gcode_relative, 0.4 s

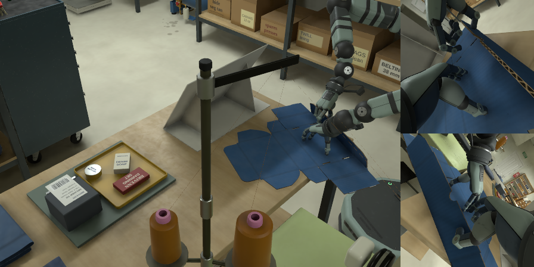R 502 -54 869, 10 8 -99, 87 48 12, 28, tips 15 12 90, 13 68 91, 6 37 63, -8 34 56. L 563 21 832, 3 -1 -100, -19 98 -1, 81, tips 13 9 103, 18 -88 105, 0 -96 104, -10 -88 102. Base. Camera 1305 1030 1808, -23 -76 -61, -96 30 -1

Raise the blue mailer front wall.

T1 G91 G1 X17.3 Y-4.3 Z-15.7 A-0.7 B0.6 C-7.9 S26.6
T1 M100 (thumb) -0.9 0.3 0.4
T2 G91 G1 X0.3 Y0.0 Z-0.1 A0.0 B0.0 C0.0 S73.0
T2 M100 (middle) 2.1 6.7 0.5
